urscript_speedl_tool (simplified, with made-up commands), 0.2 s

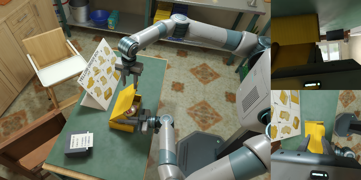R -13 749 618, 2 100 3, 94 -1 -33, 50. L -65 893 484, -95 25 19, -19 4 -98, 2. Base. Camera 1004, 2 79 61, 100 -2 0

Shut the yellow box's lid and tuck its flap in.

right: speedl(in_tool([-0.005, 0.043, 0.105, -0.05, -0.03, -0.06]), a=5)
right: rq_move(118)
left: speedl(in_tool([0.001, 0.001, 0.002, 0.00, 0.00, 0.00]), a=5)
left: rq_move(254)
set_base([0.000, 0.000, 0.00])
